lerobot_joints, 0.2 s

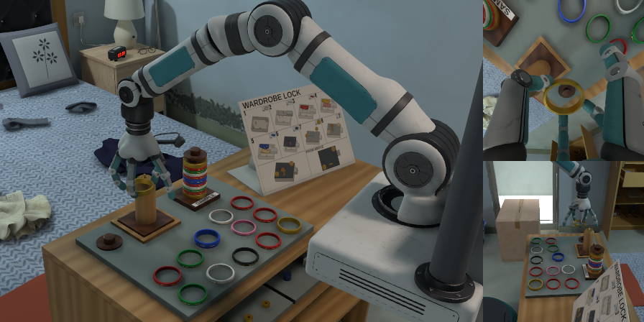R joints -5 52 74 0 54 -74, 710 61 184, 0 0 -100, 19 98 0, 66, tips 0 -40 146, 89 -29 145, 24 34 146, -24 33 146, -89 -29 145. Torso joints 771. Base. Camera -166 942 908, 49 -74 -47, -82 -57 5
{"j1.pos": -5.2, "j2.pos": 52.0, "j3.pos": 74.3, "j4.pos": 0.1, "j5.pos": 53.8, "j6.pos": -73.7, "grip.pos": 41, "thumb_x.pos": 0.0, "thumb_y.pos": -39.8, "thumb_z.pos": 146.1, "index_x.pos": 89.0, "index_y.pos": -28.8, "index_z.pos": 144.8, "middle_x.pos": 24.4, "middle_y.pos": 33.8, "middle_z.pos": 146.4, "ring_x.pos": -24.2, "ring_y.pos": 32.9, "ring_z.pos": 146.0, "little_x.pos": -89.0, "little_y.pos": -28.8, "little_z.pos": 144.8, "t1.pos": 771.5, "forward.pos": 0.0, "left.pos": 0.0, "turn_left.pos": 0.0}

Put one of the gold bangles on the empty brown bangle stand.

{"j1.pos": -2.4, "j2.pos": 53.6, "j3.pos": 68.3, "j4.pos": 0.0, "j5.pos": 58.2, "j6.pos": -76.5, "grip.pos": 32, "thumb_x.pos": 0.0, "thumb_y.pos": -32.2, "thumb_z.pos": 144.0, "index_x.pos": 89.1, "index_y.pos": -28.7, "index_z.pos": 144.7, "middle_x.pos": 18.7, "middle_y.pos": 27.6, "middle_z.pos": 144.4, "ring_x.pos": -19.8, "ring_y.pos": 26.8, "ring_z.pos": 144.6, "little_x.pos": -89.1, "little_y.pos": -28.7, "little_z.pos": 144.7, "t1.pos": 771.5, "forward.pos": -0.2, "left.pos": -0.1, "turn_left.pos": 0.0}
